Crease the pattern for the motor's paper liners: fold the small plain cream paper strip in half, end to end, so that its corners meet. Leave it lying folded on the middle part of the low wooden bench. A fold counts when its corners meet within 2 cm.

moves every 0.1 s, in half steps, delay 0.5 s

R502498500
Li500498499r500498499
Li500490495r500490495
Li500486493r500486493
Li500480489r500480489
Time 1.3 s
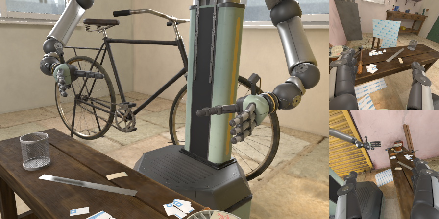C515 R429541490573513433432516429126t500425645i523574647m500574647r477574647e409463580 L534553420411521460459498591126t500576645i523426647m500426647r477426647e603481501

Li500485491r500485491
Li500487491r500487491
Li500491493r500491493
hold
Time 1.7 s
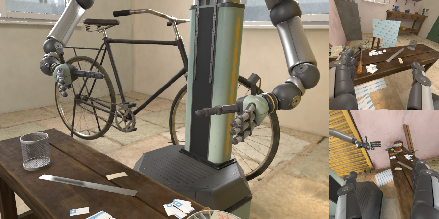C515 R429541490573513433432517429126t500425645i523574647m500574647r477574647e409463580 L534553420411521460459498591126t500576645i523421644m500426647r477421644e603481501

hold
L496500501496504497500t500496500m500504500
L484502502493512495500t500493500m500508500
L473506502487518490500t500490500m500510500
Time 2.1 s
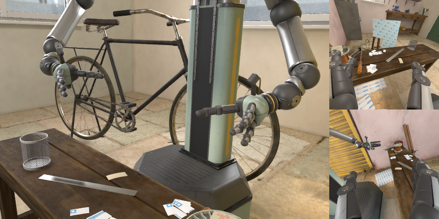C515 R429541490573513433432517429126t500425645i523574647m500574647r477574647e409463580 L534553420411521460459498591126t500576645i523402633m500426647r477402633e603481501

L466508501484522488500t500489500m500510500
L459508502482526485500t500491500m500510500
L455510504482528483500t500492500m500511500
L455510504480528483500t500494500m500511500
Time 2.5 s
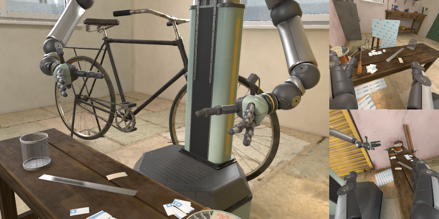C515 R429540490573513433432516429126t500425645i523574647m500574647r477574647e409463580 L533553420410521462461500592126t500573645i523398630m500429647r477398630e603481500

L455510502480528483500t500494500m500511500
R500500502 L455510504480528483500t500494499m500511500
L453510504480528483500t500493499m500511500
L453510504480526483500t500492499m500512500
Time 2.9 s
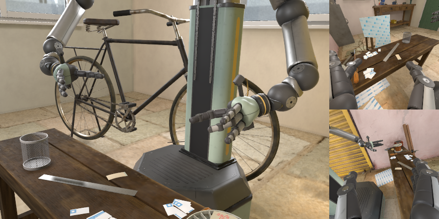C515 R429541490573513433432517429126t500425645i523574647m500574647r477574647e409463580 L525556421407527476479515597103t500562646i523398630m500441647r477398630e605482493

L453512504480526483500t500491500m500512500
L453512506480526483500t500491500m500510500
L451512505478526483500t500491500m500505500
L449514505478524483500t500491500m500503500
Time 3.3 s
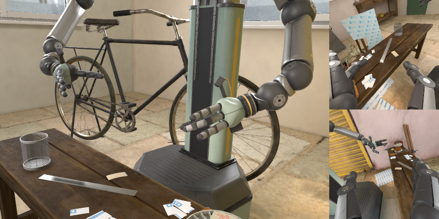C515 R429541490573513433432517429126t500425645i523574647m500574647r477574647e409463580 L514558422407536491503531595083t500555645i523398630m500455647r477398630e605483483

L449514505478524483500t500491500
L447516505478524481500t500490500
L447518505478522481500t500496499m500508498
L445518507476522483500t500486497i500502502m500524493r500502502
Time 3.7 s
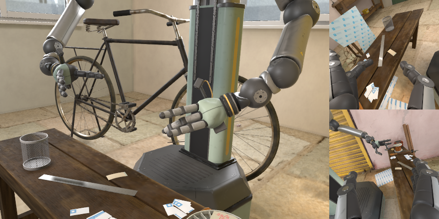C515 R429541490573513433432517429126t500425645i523574647m500574647r477574647e409463580 L504562423412547503526543587061t500546645i523398630m500467647r477398630e603484473

L440520508476522483500t500498500i500500499m500499500r500500499
L438524508474520480500t500496500m500499501
L436528509472516480500t500502501i500498498m500487503r500498498
L434530511472512482500i500498498r500498498
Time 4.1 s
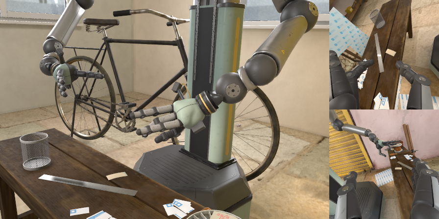C515 R429541490573513433432517429126t500425645i523574647m500574647r477574647e409463580 L492566423420560509547551572049t500536645i523398630m500469647r477398630e598486465

L438532510474508484500
L446532509477502489500
L457530506479496493500
L475518505486496496500i500497498r500497498
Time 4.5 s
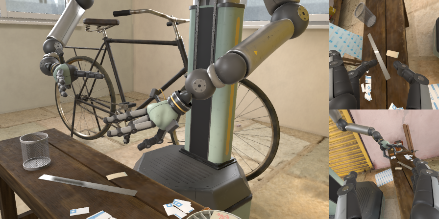C515 R429541490573513433432517429126t500425645i523574647m500574647r477574647e409463580 L479571425431572509565555552037t500531644i523401632m500476646r477401632e588489458

L490506503
L500500500498498500500i500496496r500496496
R502498500
Li500498498
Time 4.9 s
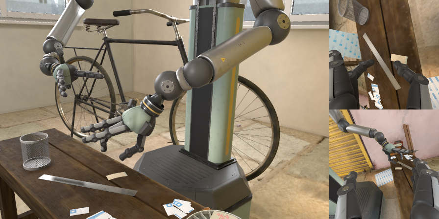C515 R429541490573513433432517429126t500425645i523574647m500574647r477574647e409463580 L466579426439579498573557539044t500532645i523402633m500470647r477402633e577494459

L500498500
hold
L500502500
L500512498
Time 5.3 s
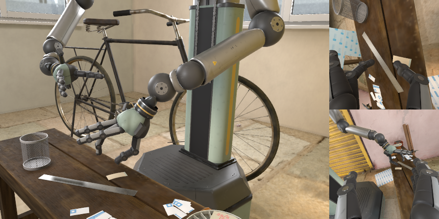C515 R429541490573513433432517429126t500425645i523574647m500574647r477574647e409463580 L464581427441580493573557537044t500532645i523399630m500470647r477399630e574495461

L503522496
L505526497
L505526497
L502522498500502500500
L500518500
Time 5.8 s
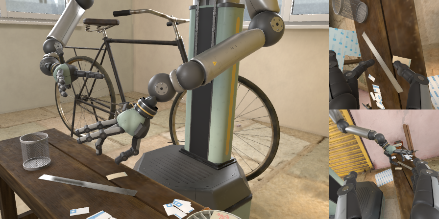C515 R429541490573513433432517429126t500425645i523574647m500574647r477574647e409463580 L464581427441580493573557537044t500532645i523397629m500470647r477397629e574495461

L500516500
L504512503
L508506503
L513504506t500503501
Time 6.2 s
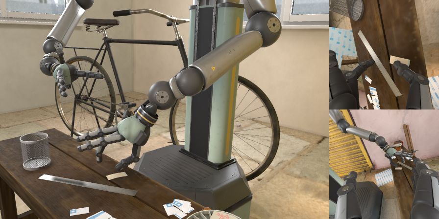C515 R429541490573513433432517429126t500425645i523574647m500574647r477574647e409463580 L464587426441580493573557537044t500532645i523397629m500470647r477397629e571495460

L517504508
L517500508t500506501
L511490506t500507502
L506480503500500498500t500507502
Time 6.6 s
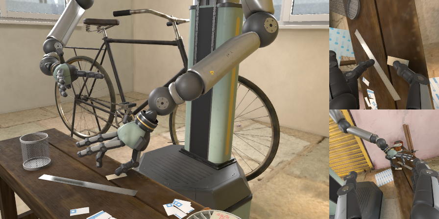C515 R429541490573513433432516429126t500425645i523574647m500574647r477574647e409463580 L464590426441580493573557537042t500530644i523397629m500470647r477397629e569496460

L506484503501498492500t500503501
L508494503502498482500t500499500
L507498507504498474500
L507498507506496471500t500498499
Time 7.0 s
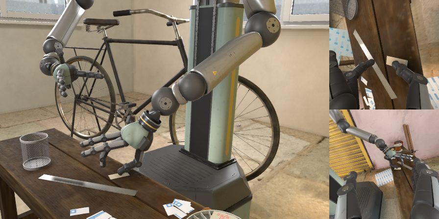C515 R429541490573513433432517429126t500425645i523574647m500574647r477574647e409463580 L467590427441580493573557537040t500528644i523397629m500470647r477397629e571495461

L507500507506496469500
L505500505505498466500
L503502505505498466500
L504502503505496466500
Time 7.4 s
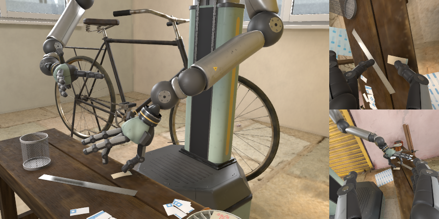C515 R429541490573513433432516429126t500425645i523574647m500574647r477574647e409463580 L468588428446584494577552538046t500534646i523397629m500470647r477397629e572495461

L502504502505496466500
L500504502506496469500
L500504502506498475500
L500502502502498482500
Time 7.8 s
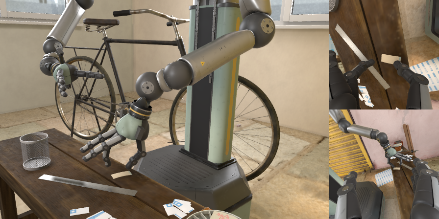C515 R429541490573513433432517429126t500425645i523574647m500574647r477574647e409463580 L470588429468595496586531542044t500532645i523397629m500470647r477397629e565496459

L502500500501500490500
hold
hold
hold
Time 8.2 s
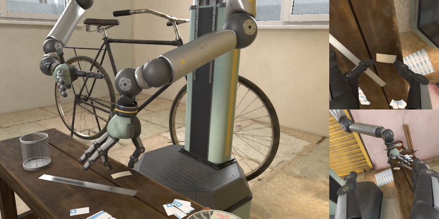C515 R429541490573513433432517429126t500425645i523574647m500574647r477574647e409463580 L471589429492600499589508545044t500532645i523397629m500470647r477397629e552497458

hold
L502508500
L504518501
L502518498
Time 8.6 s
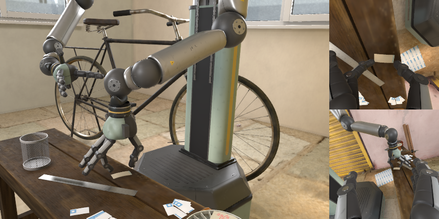C515 R429541490573513433432516429126t500425645i523574647m500574647r477574647e409463580 L471589430501600501589499545044t500532645i523397629m500470647r477397629e546496458

L502514498
L502512500
L502510502
L504510503
L504510503500500500500
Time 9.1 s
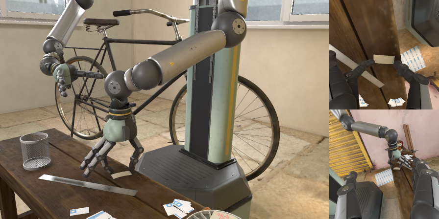C515 R429541490573513433432517429126t500425645i523574647m500574647r477574647e409463580 L471591430501600501589499545044t500532645i523397629m500470647r477397629e546496457

hold
hold
L506508503t500497501m500502501
L508506503500500502500t500496501m500504501
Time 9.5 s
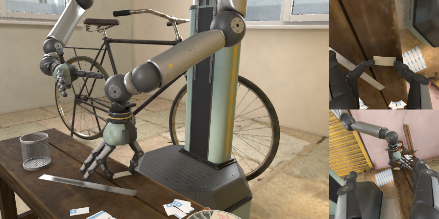C515 R429541490573513433432516429126t500425645i523574647m500574647r477574647e409463580 L471593429501600500589499545044t500532645i523397629m500471646r477397629e545495456

L507506505
L507506505t500495500m500505500
L508508503t500495500m500505500
L508508503t500495500m500505500
Lt500495500m500505500
L508508503t500495500m500505500
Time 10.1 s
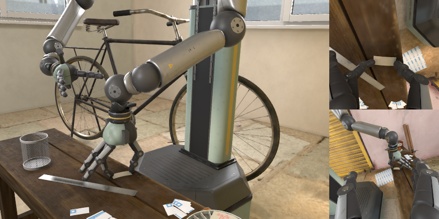C515 R429541490573513433432517429126t500425645i523574647m500574647r477574647e409463580 L471593429500600500589500545043t500532645i523397629m500471646r477397629e545496456

L508506503t500495500m500505500
L508506503t500495500m500505500
L506504503t500495500m500505500
L504502503t500495500m500506500
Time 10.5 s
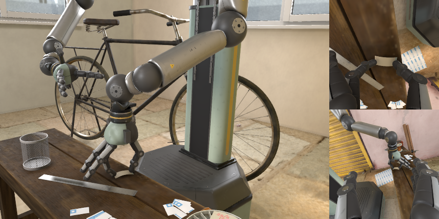C515 R429541490573513433432516429126t500425645i523574647m500574647r477574647e409463580 L472593430501600500589500545035t500529645i523397629m500476647r477397629e546496457

L502500502t500494500m500506500
L502498500t500494500m500506500
Lt500494500m500506500
L502496500t500494499m500506499
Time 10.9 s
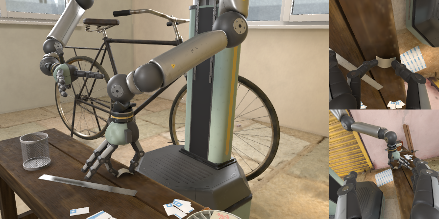C515 R429541490573513433432516429126t500425645i523574647m500574647r477574647e409463580 L472593430500600500589500545029t500526645i523397629m500479647r477397629e547496457

Lt500494499m500507499
L502496500t500494500m500507500
L500496500t500495500m500506500
Lt500495500m500506499
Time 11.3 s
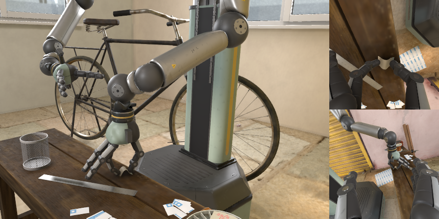C515 R429541490573513433432517429126t500425645i523574647m500574647r477574647e409463580 L473593430500600500589500545020t500522645i523397629m500484647r477397629e547496457

L498498500t500495500m500507499
L498498500t500495500m500506499
Lt500495500m500506500
Lt500494499
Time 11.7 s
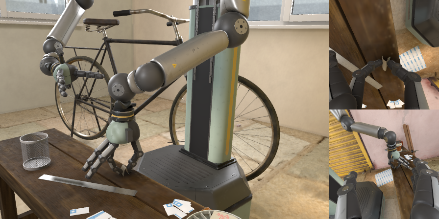C515 R429541490573513433432516429126t500425645i523574647m500574647r477574647e409463580 L473592430500600500589500545008t500516645i523397629m500490647r477397629e548496457

Lt500497499m500505498
Lt500492497i500502502m500512494r500502502
Lt500488495i500506505m500518491r500505504
Lt500486494m500522489r500506505
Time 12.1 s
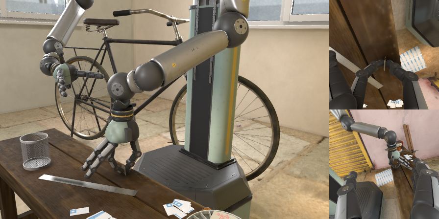C515 R429541490573513433432517429126t500425645i523574647m500574647r477574647e409463580 L472592430500600500589500545000t500512646i523397629m500494648r477397629e547496457

L502498500i500506505r500506505
Li500506505r500506505
Li500507505r500507505
Li500507505r500507505
Li500507504r500507504
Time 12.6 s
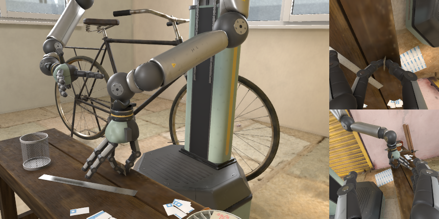C515 R429541490573513433432517429126t500425645i523574647m500574647r477574647e409463580 L472592430500600500589500545000t500511646i523401632m500494648r477400631e547496457

Li500507504r500507504
Lt500488494i500503502m500518490r500503502
L502500500t500496497i500494496m500506495r500494496
L504502501t500506499i500487491m500493498r500486490
